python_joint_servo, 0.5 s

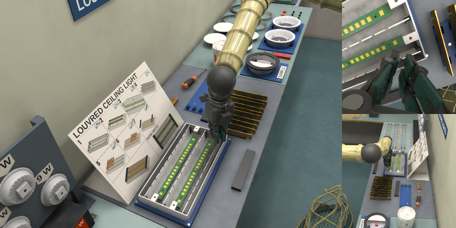R joints 102 23 67 109 95 69 -50, 654 46 86, 1 1 -100, -74 -68 -1, 12. Torso joints 607. Camera 515 742 812, 31 -69 -66, -94 -34 -8
arm.servo_j([1.778, 0.409, 1.174, 1.894, 1.651, 1.206, -0.879])
arm.gripper.move(0.012)
torso.move(0.607)

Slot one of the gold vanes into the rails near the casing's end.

arm.servo_j([1.799, 0.513, 1.148, 2.022, 1.619, 1.204, -1.241])
